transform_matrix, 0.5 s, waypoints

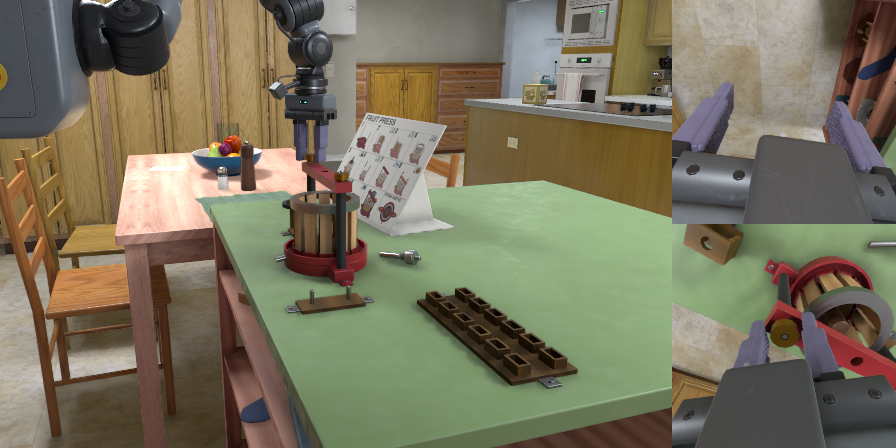R 133 -555 199, 0 1 -100, -65 -76 0, 35. L 387 63 298, 0 0 -100, 0 -100 0, 94. Base. Camera -1043 -419 380, 95 -15 -27, -16 -99 0
right matrix: 0.760 -0.649 -0.004 0.133 -0.649 -0.760 0.009 -0.555 -0.009 -0.004 -1.000 0.199; gripper: 0.035
left matrix: 1.000 -0.001 -0.001 0.387 -0.001 -1.000 0.000 0.063 -0.001 0.000 -1.000 0.298; gripper: 0.094
base: 0.000 0.000 0.000

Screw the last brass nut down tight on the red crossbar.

right matrix: 1.000 0.003 -0.009 0.133 0.003 -1.000 0.004 -0.555 -0.009 -0.004 -1.000 0.200
